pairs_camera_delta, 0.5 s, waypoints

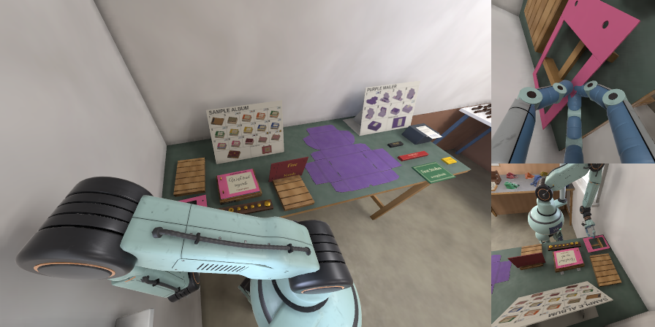R -249 264 687, -30 -25 92, 19 93 32, 2, tips 0 -9 147, 6 6 147, -7 6 146. Base. Head -43 50. Camera 731, 0 -65 -76

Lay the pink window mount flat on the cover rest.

position x=+1 y=+7 z=+6 rotation rx=-0.2 ry=+0.0 rz=-0.1 grip=-2 thumb thumb_x=+0 thumb_y=-2 thumb_z=-2 index index_x=+2 index_y=-1 index_z=-2 middle middle_x=-2 middle_y=-1 middle_z=-2 | head pan=+0.1 tilt=+0.0
